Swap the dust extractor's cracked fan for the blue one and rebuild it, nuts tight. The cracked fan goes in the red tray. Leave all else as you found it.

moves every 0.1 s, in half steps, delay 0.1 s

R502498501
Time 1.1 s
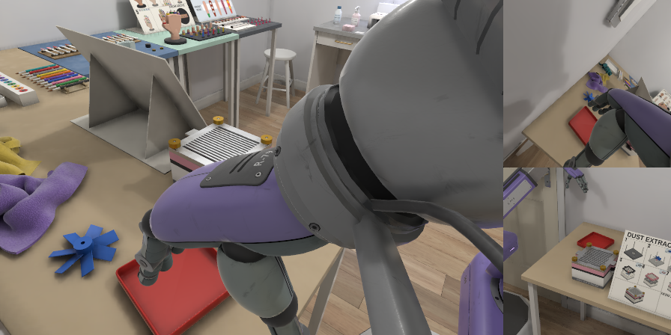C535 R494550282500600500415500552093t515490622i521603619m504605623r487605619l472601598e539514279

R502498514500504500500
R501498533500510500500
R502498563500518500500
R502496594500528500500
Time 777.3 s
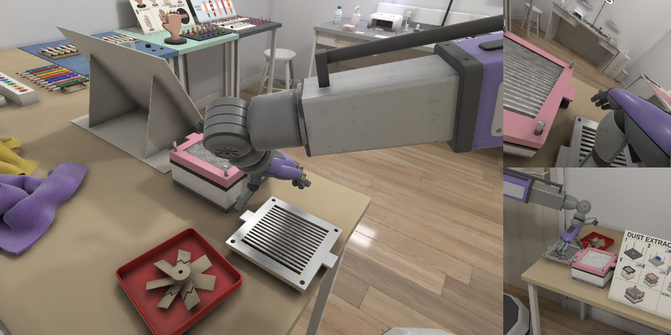C535 R511600369496600508577498563093t515478616i522615611m504617616r487617612l472612591e518543340

R503540498500498500500
R503524501
R503514501
hold
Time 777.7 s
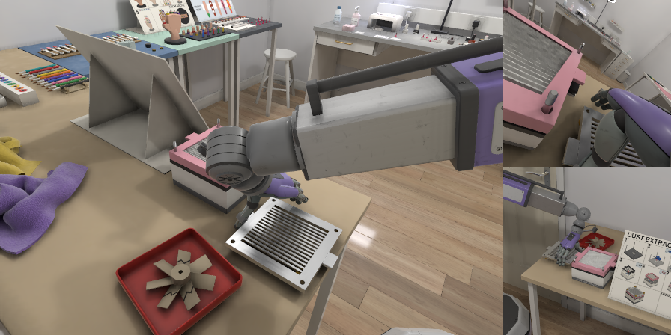C535 R511609368496600508576498564093t516478616i522615611m504617616r487617612l472612591e518551339

hold
hold
Ri500493505m500488506r500493505
hold
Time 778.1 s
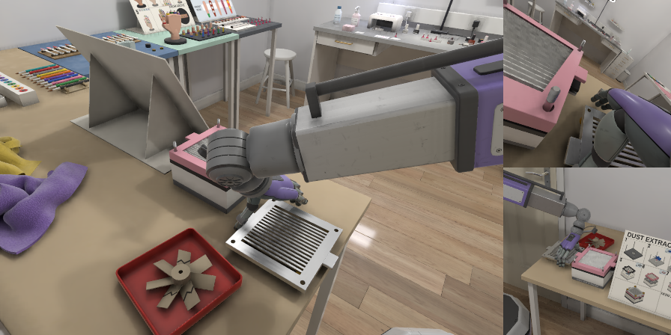C535 R511609368496600508577498564093t516478616i522615611m504617616r487617612l472612591e518551339

Ri500493504m500487505r500492505
Ri500492504m500493502r500492504
Ri500492504
Ri500492503r500495502
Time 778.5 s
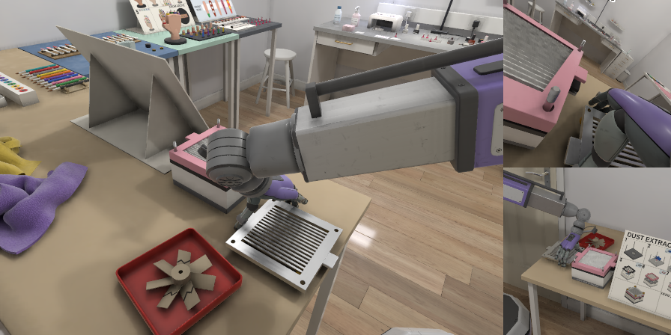C535 R511609368496600508577498564093t516478616i522605618m504602622r487608618l472612591e518551339

Ri499492503r500493502
Ri499495501r500491502
Ri500497501r500491502
Ri500501500
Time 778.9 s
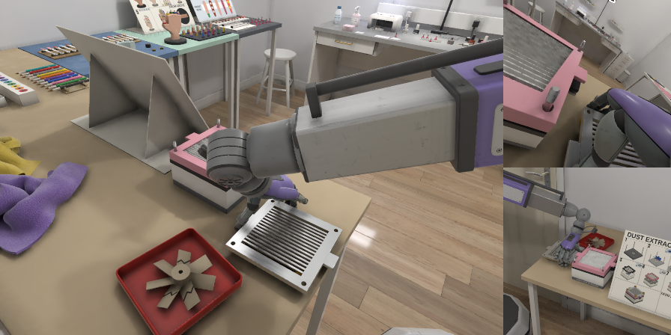C535 R511609368496600508576498564093t515478616i521596621m504602623r488602620l472612591e518551339

Ri500500501r500496501
Ri500501500r500499501
Ri500501500m500498500r500502499l500498501
Ri500498500m500494500l500496504
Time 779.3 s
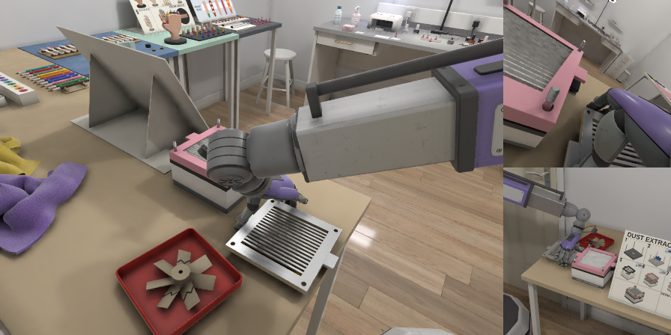C535 R511609368496600508576498565093t515478616i521597621m504602623r488603620l472612591e518551339

Ri500495501l500495504
Ri500497501m500494500l500495504
Ri500504499m500494500l500495503
Ri500503499m500494500l500495503
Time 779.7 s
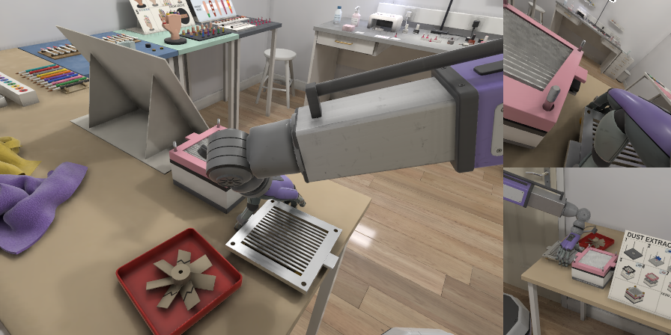C535 R511609368496600508576498564093t515478616i521594622m504595623r488604619l472606595e518551339

Rm500499500l500496503
Rt500518506i500489502m500495500r500496501l500495503
Rt502538508i499479503m500489500r500493502l500494504
Rt504553504i499471501m500483499r500491502l500492504
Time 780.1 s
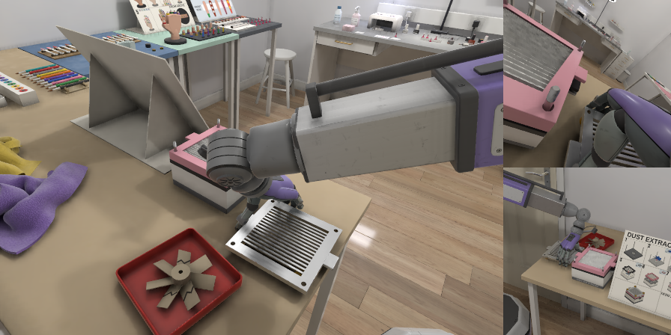C535 R511609368496600508576498565093t515482618i521593622m504594623r488603619l472600599e518551339

Rm501480498r500490502l500492504
Rt499551499i499466500m501474497l501491504
Rt496552498i500465500r501491502l501491503
Rt495552498l501493503
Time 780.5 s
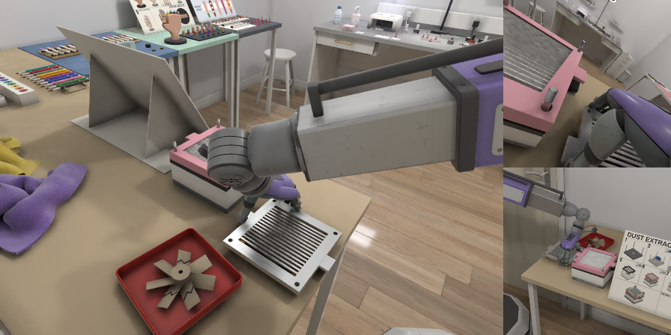C535 R511609368496600508576498565093t520486621i521593622m503594623r487600620l472592603e518551339

hold
Rt493552497l500496502
R499502503497500499500
R499498503493498497500
R499494503490496495500t492552497
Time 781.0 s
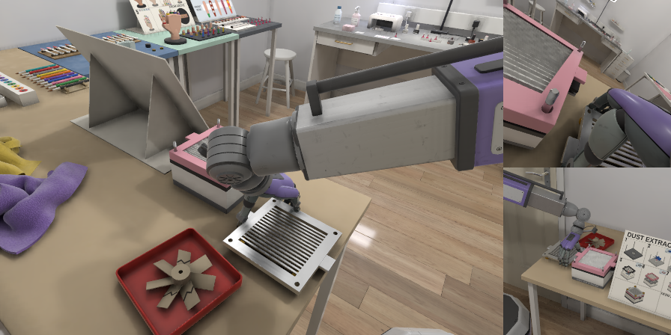C535 R511609368497600506576498565093t519486621i521593622m503594623r487600620l472591604e518551340

R501490502489496493500
R504482502490496495500t492551497m501473496l500499500
R504476502492498495500
R503478501
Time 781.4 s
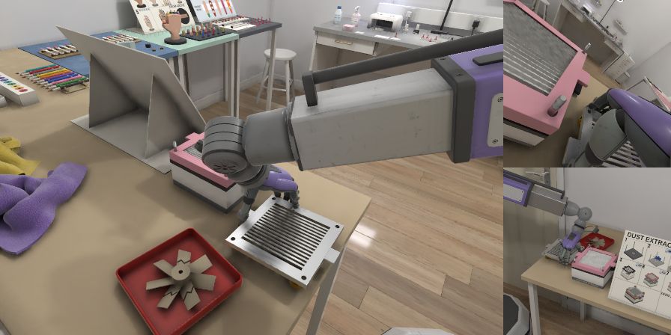C535 R511607368501600500574500567093t516486621i521593622m504594623r488601620l472589604e516549342

R501482502
R501488502
Rt495550498i499465499m501473496r501490502l499500500
hold
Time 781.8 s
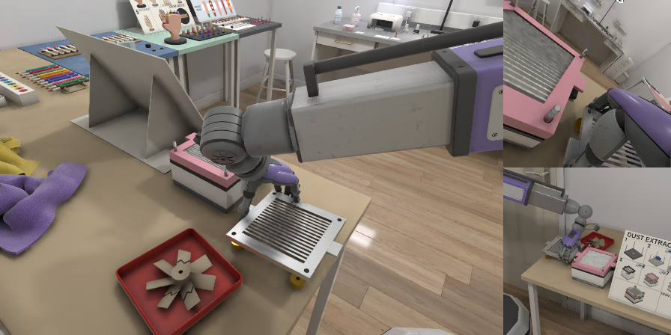C535 R511604368502600499574500567093t515486621i521593622m504594623r488601620l473589604e516546343

hold
hold
R503498501497500499500t495549498r500490502
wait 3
R503488501501500502500t495548498
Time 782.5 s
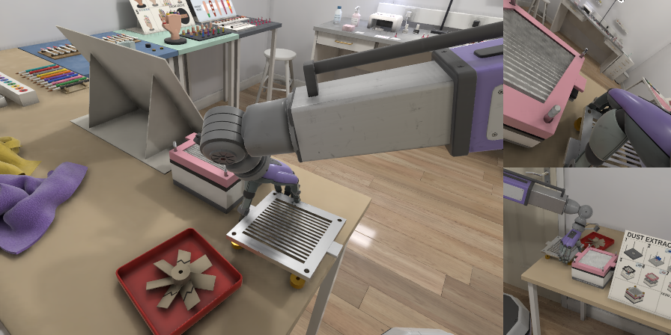C535 R511604368502600498574500567093t515486621i521593622m504594623r488601620l472590604e516546343

R501478502504500502500
R500460500507500503500
R498444501508500505500
R496426505
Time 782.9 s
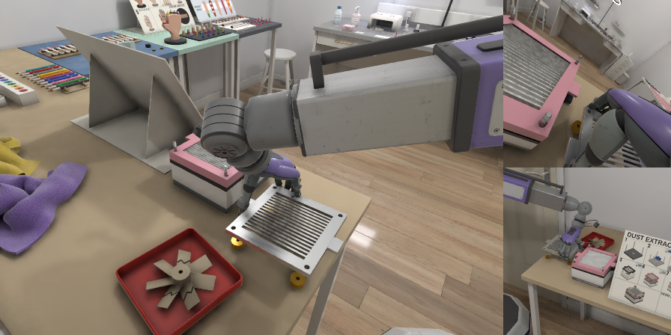C535 R511598368500600502574499567093t515486621i521593622m504594623r488601620l472590604e517543342

R493418507
R487420510500498500500
R486430511500494500500
R486448511499486498500t496547499i500464499r500489502l500501500
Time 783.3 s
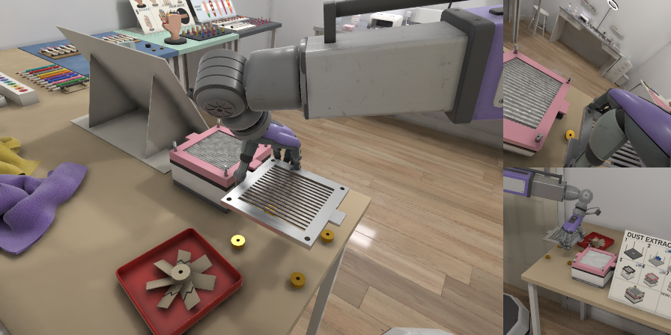C535 R509582370498600504574499568093t515486621i521593622m504594623r488601620l472590604e516530341

R486468508497478499500
R490484506498470501500
R496492505500466500500
R499494503500464500500
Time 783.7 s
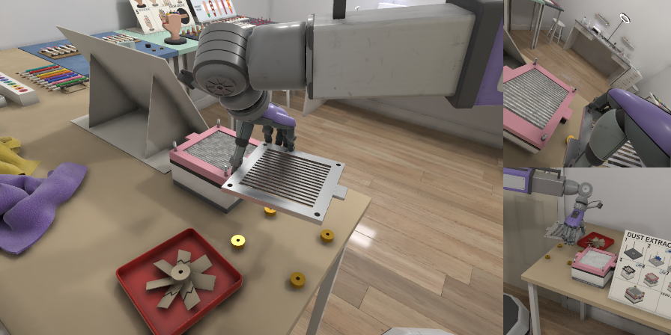C535 R506577372498600503561499580093t515486621i522592622m504594623r488601620l472590604e517523341

R499494503500464500500
R499494503498464501500
R498494504498464501500
R498496504500466500500t497547499
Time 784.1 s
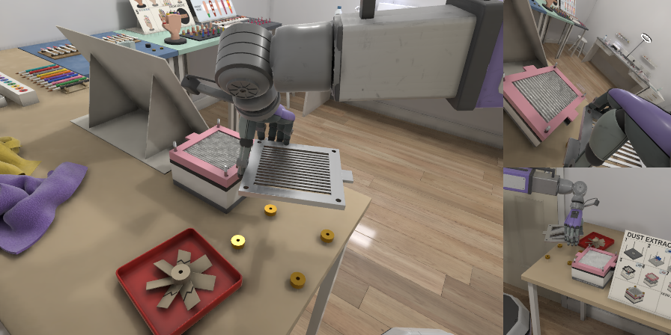C535 R505576372497600502537499593093t515486621i522592622m504594623r488601620l472590604e523523339

R498496504500466500500
R498498504498464501500
R499498503498464501500
R499496503500466500500
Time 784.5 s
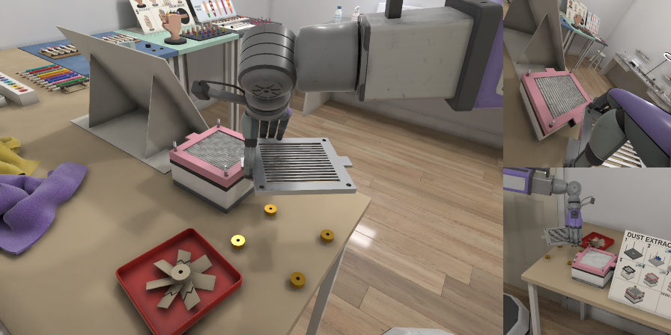C535 R504576373496600501511499599093t516486621i522592622m504594623r488600620l472590604e530522339

R499496503500466500500
R498496504500464500500
R498496504499464498500
R498496504499466498500
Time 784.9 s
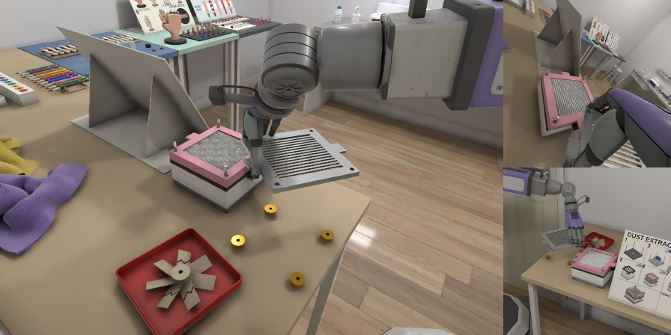C535 R503576373496600500482499598093t516486621i522592622m504594623r488600620l472590604e538522341

R499496505500466500500
R498498504498464501500
R498496504498464501500t498547499i498463499m501473497r500488502l500501500
R499496505500464500500
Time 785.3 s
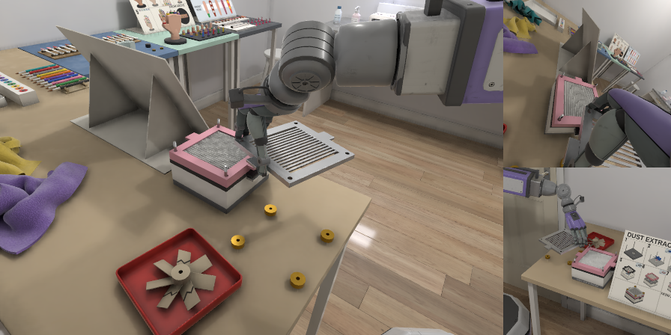C535 R502576374496600499459499591093t516486621i522593622m504594623r488600620l472590604e542522343

R498496504500466500500
R498496504500466500500t496548499i499466499m501475497r500492502l500495502
R498496504500464500500
R499498503500464500500
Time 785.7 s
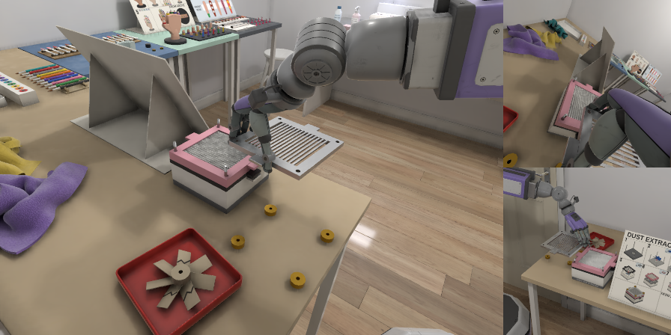C535 R501576374496600498437499578093t518485621i521592622m504593624r488599620l472589604e546522348

R499498503500466500500
R498496504500466500500
R498496504499464498500
R498496504500464500500
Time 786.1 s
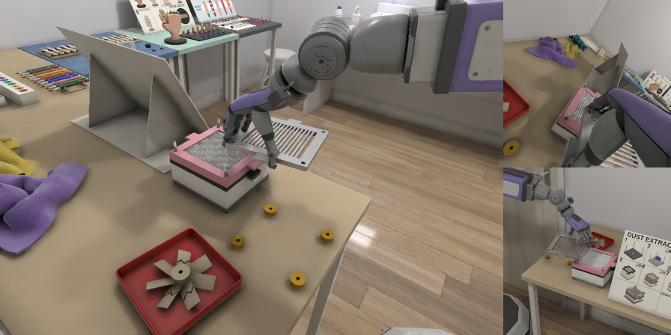C535 R500576375496600497419499559093t518486621i520593622m504594624r488600620l472586605e549522353

R498496504500464500500t494548499i500465499r500493501
R498496504500464500500
R498496504500464500500
R498498504500464500500r501491502l500501500
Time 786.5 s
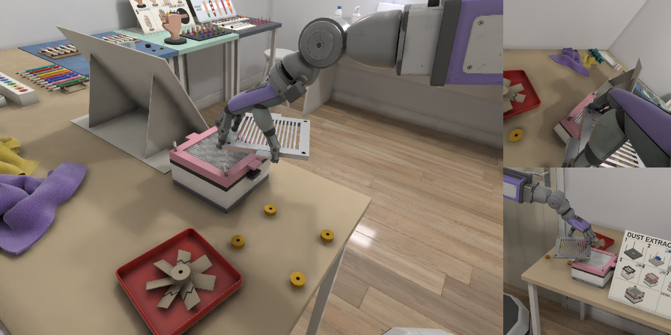C535 R499576375497600496405499532093t517486621i521592622m505594624r488600620l472586605e550522361

R498498504502464499500
R498496504502464499500
R498496504500464500500i500465499r500492502l500499500
R498498504500466500500
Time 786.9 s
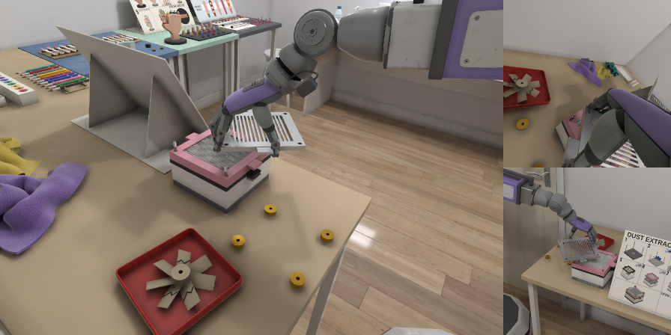C535 R498576376499600495400499505093t517486621i521592622m505594624r488600620l472587605e548522368

R498498504500466500500
R498496504500464500500
R498496504500466500500
R499496503500480500500
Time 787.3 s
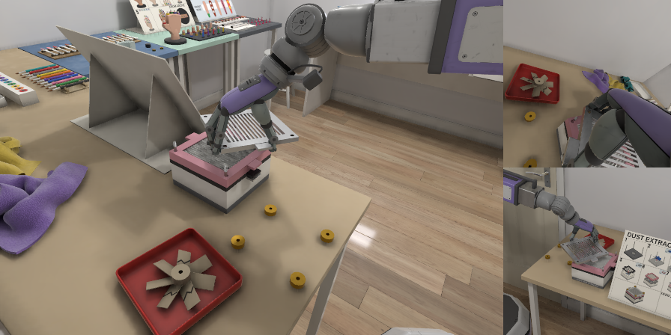C535 R497576376499600495402498482093t517486621i522592622m505594624r489600620l472586605e546522374

R501498502
R503498501502500499500
hold
R502496499503500501500
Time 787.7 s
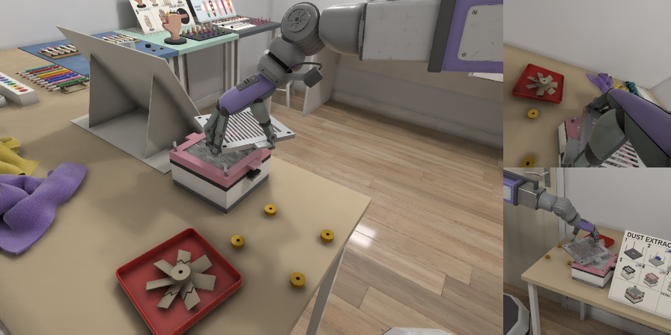C535 R497576377500600495403499477093t517486621i522592622m505594624r489600620l472586605e544522376

hold
hold
R501498502502486499500
R499498503502470499500
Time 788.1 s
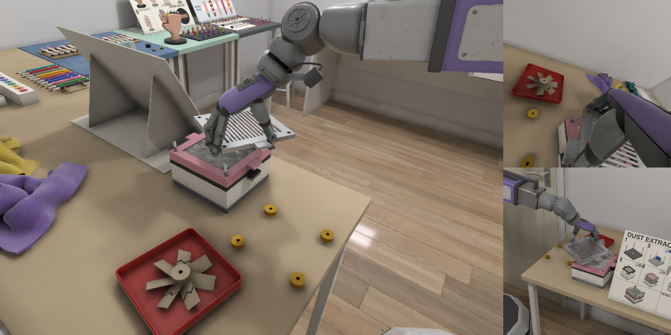C535 R497576376500600495403499475093t517486621i522592622m505594624r488600620l472586605e544522376

R496496505501464502500
R496496505501464502500
R498496504502466499500
R498498504502468499500
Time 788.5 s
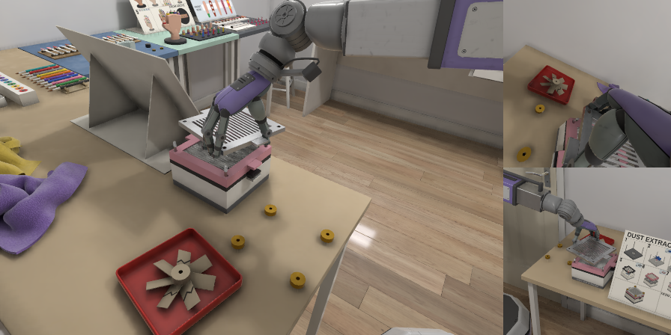C535 R496576377501600496414499448093t517486621i522592622m505594624r489600620l472586605e538522383

R498500501500474500500
R498500501500480500500
R501500502500488500500
R501500502
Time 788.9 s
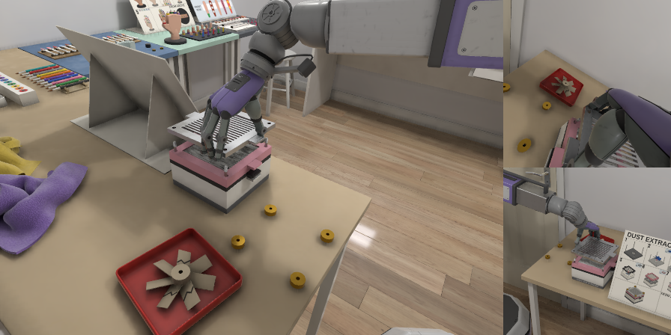C535 R495577377502600496423499436093t517486621i522592622m505594624r489600620l472586605e534523386

R502500499
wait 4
R503496501
hold
hold
R503504501504498502500
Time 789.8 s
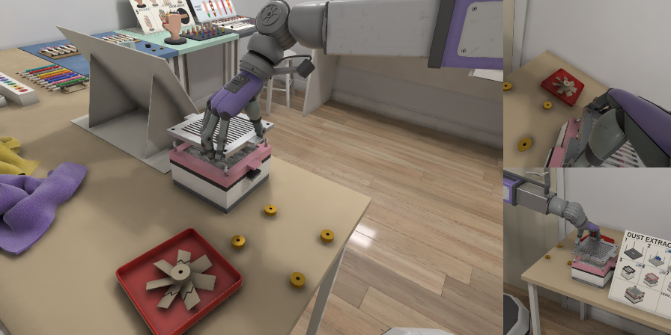C535 R495577377502600496423499436093t517486621i522592622m505594624r489600620l472586605e534524387

R503514501505498504500
R505522501503498505500
R505526501503498505500
R503522501
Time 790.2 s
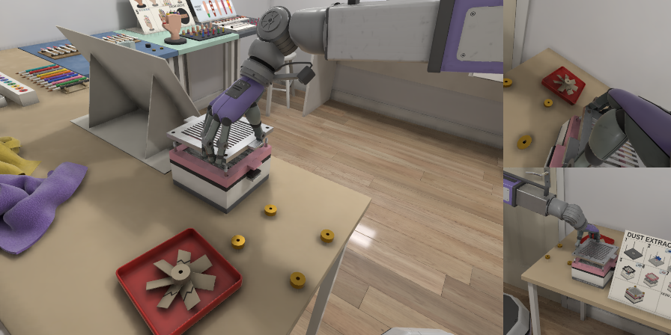C535 R495580378500600497424498435093t517486621i522592622m505594624r489600620l472586605e534526386

R503516501504500502500
R503510501
R503506501
hold
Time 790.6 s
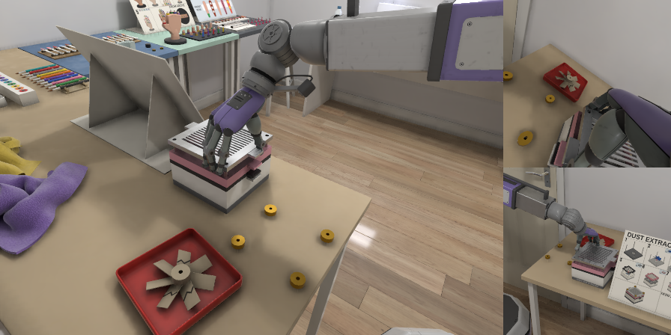C535 R495585378499600499425498434093t517486621i522592622m505594624r489600620l472586605e535530386

R502498499
hold
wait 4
R501498502500500500500
R501500502
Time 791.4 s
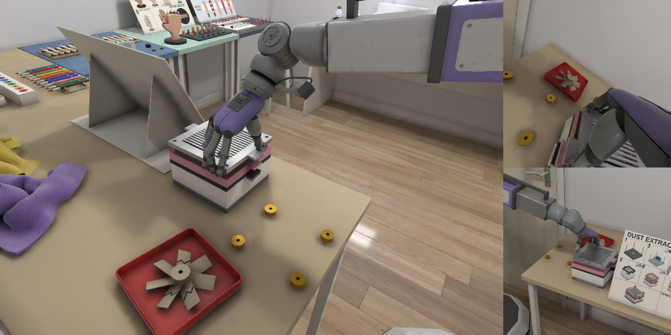C535 R495585378499600499425498434093t517486621i522592622m505594624r489600620l472586605e535531386

R503502501500500500500
R502506499
R502506499
R503504501
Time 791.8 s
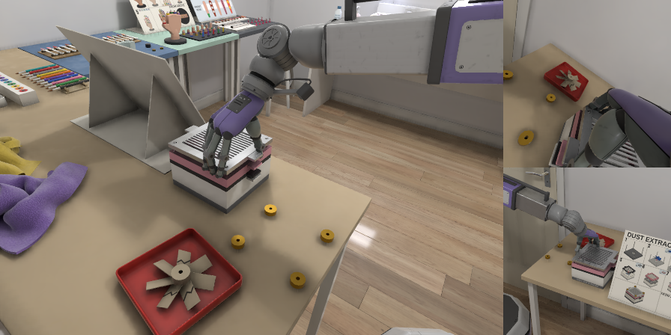C535 R495587378499600498425498434093t517486621i522592622m505594624r489600620l472586605e535532386

hold
hold
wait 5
R502500499499500498500
R502502499498500497500
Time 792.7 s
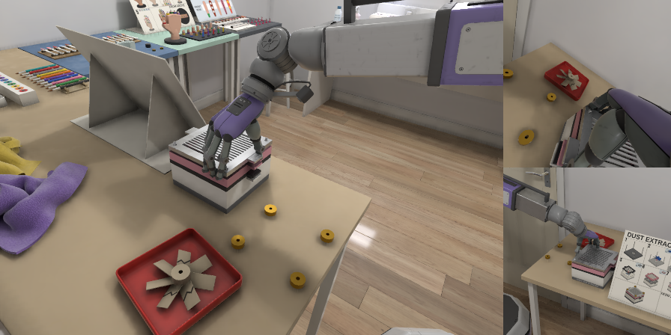C535 R495588378499600498425498434093t517486621i522592622m505594624r489600620l472586605e535533386

R501504502497500495500
R501504502497500495500
Rr501490502l499502500
hold
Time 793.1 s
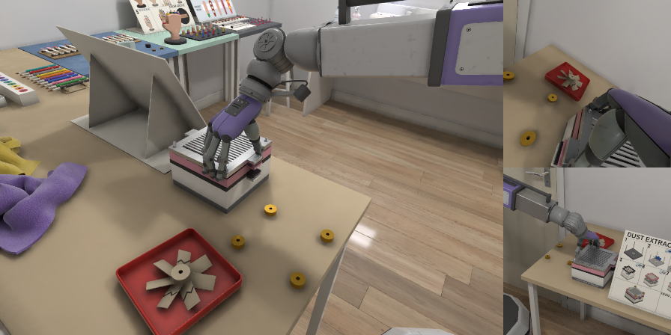C535 R495588378503600495425499434093t517486621i522592622m505594624r489601620l472586605e533533388

hold
hold
Rm499475497l501500500
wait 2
R503504501499500498500t497525503i499483502m500487500r500495501
Rt501500500i501500500m501500500r501500500l499500500
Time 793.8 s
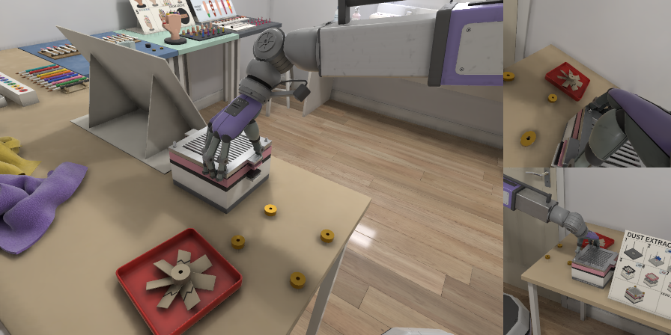C535 R495588378503600495425499434093t517486621i522592622m504594624r489600620l472587605e533533388

Rt500499500i500501500r500501500
Rm500501500l500501500
Rt499500499r500499501l500502499
Ri500501500m500501500r500501500
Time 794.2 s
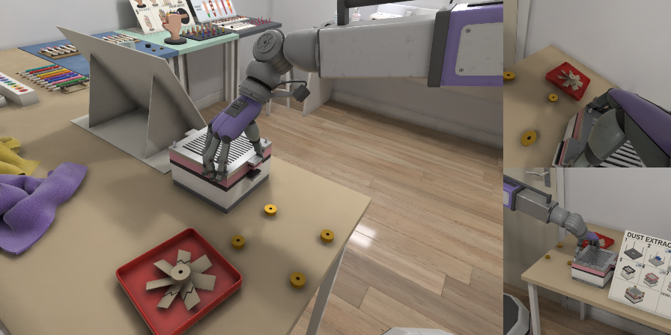C535 R495589378503600495425499434093t517483620i522595622m505596624r489603620l472588605e533534388

Rt497497497i500504499m500505500r500505498l500505498
Rt501494495i500512496m500514497r499510495l499511495
Rt503490493i499518491m499516494r498514492l499515492
R500498500t497488491i499516492m499515493r499508495l500515491
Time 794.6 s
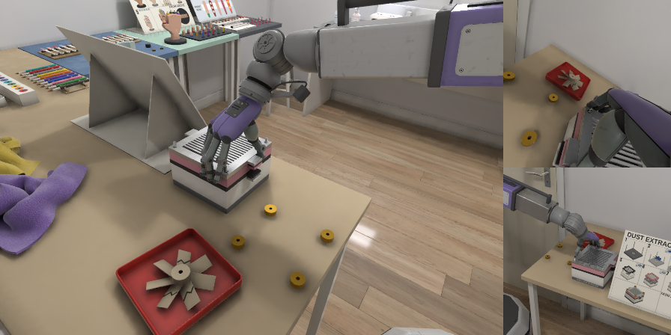C535 R495589378503600495424499435093t517479616i522603619m505605622r489610617l472596601e533534388

Rt497493495i499509494r499506496l501512492
Rm500504497r500502499
Rt501497496r500501500l499505496
hold
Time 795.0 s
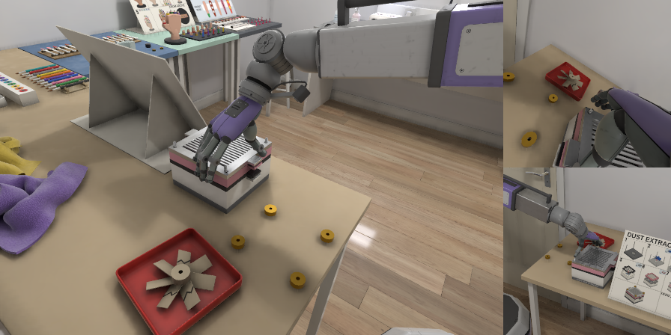C535 R495589377504600495424499435093t514471613i521615612m504617616r488618612l473610592e533534388

Rt501501500
R503496501t500501502
R503488501t500501502
R502478499
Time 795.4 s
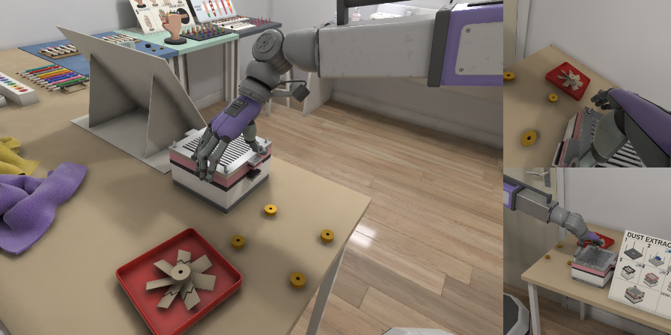C535 R495588378504600495424499434093t515471612i521615612m504617616r488617613l471612590e532534388

R502462499t500501501
R503446501t500501502
R501444502t500502502
R500456500
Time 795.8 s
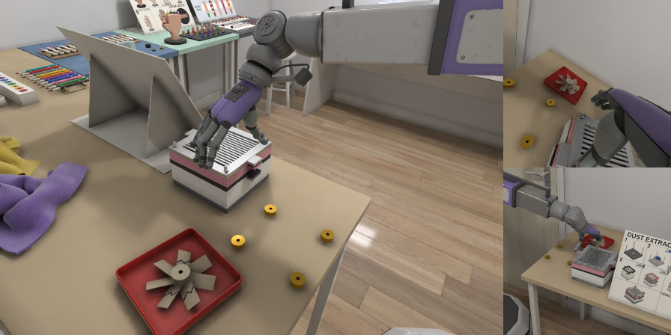C535 R495580378504600495425499434093t515473614i521615612m504617616r488617613l471612590e533527388

R502472499t500503501
R503486501t500504501
hold
hold
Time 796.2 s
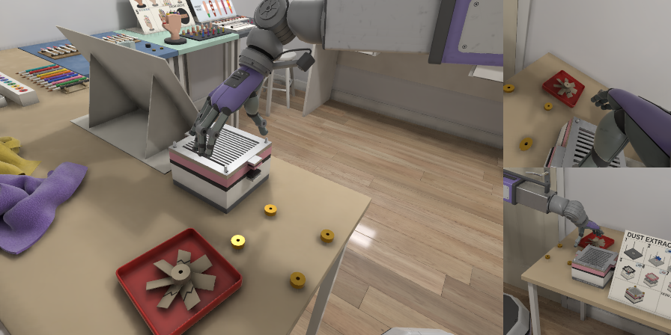C535 R495575378504600495425499434093t515478616i521615612m504617616r488617613l471612590e533522388

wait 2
Rt500503502i501497502m500498501r499494502l500499501
Rt501506504i502493505m501494504r499463506l500484510
Rt500510505i502490506m502491506r501434493l504450511
Rt500510504i502491505m502491506r503426467l509429491
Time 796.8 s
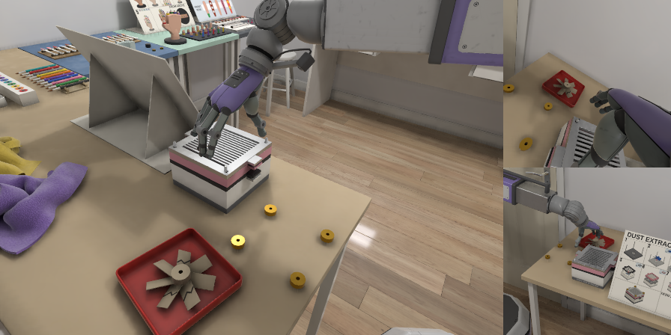C535 R495575378504600495424499434093t516482618i523611615m505613618r487596619l471603597e533522388

Rt500507503r504451463l510439472
Rr503478471l507468472
Rt500501500r501496493l503491486
Rm500499500r500499497l502499496
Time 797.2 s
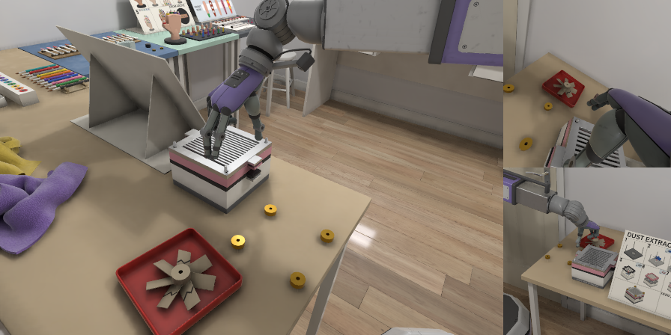C535 R495575378504600495424499434093t516490622i524603619m506606623r491532581l480534576e533522388

R502494499500502500500t499504500i500497501m500496500r500499497l502499495
R502486499500504500500t500507500i500494502m500492500
R504480500500516500500t500510500i500491503m500490500r500499497
R511478498501536502500t500511500i500492502m500489500
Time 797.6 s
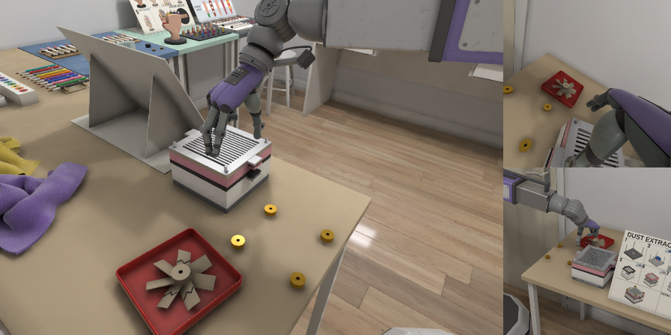C535 R495573378504600495421499439086t515497622i524598621m506598623r491532579l482532571e534520387

R514484496503560501500t500511500i500491502m500489500
R517494494503582501500t500511500i500491501m500489500
R519502493503596501500t500510500i500490501m500489500
R522506494503602501500t500507500i500489500m500489500
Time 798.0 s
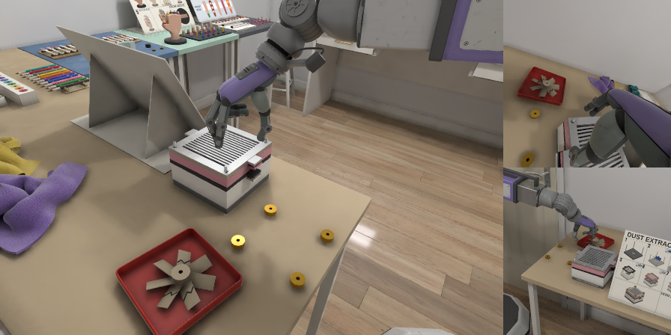C535 R498571377501600495402500480064t515509622i524588623m506587623r491532578l482532571e543518378

R519506493504600500500t500506500i500489500m500489500
R519504493504598500500t500505500i500495500m500495500
R519504493504598500500t500505500i500496500m500496500
R517506494504600500500t500501500m500497500
